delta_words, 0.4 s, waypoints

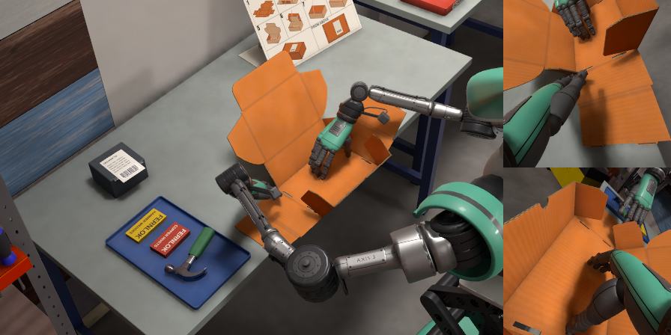R 152 1345 1348, -3 100 -1, -71 -3 -71, 96, tips 15 -12 123, 22 106 124, 4 107 125, -13 107 121, -28 104 102. L -74 1318 1145, -7 99 -13, -41 -15 -90, 29, tips 55 -104 75, 26 -143 98, 4 -153 102, -18 -145 97, -39 -121 88. Base. Camera 2140, -5 70 71, 100 6 0

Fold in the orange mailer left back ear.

R right 4 down 16 away 2 tipaway 1 tipright 3 close 7t500508502i499500500m500484503r500500500l500500500 L right 63 up 13 away 34 tipnear 5 cw 1 tipleft 2 open 1t501500500i501498496m500501501r500500501l500499498 B500500500
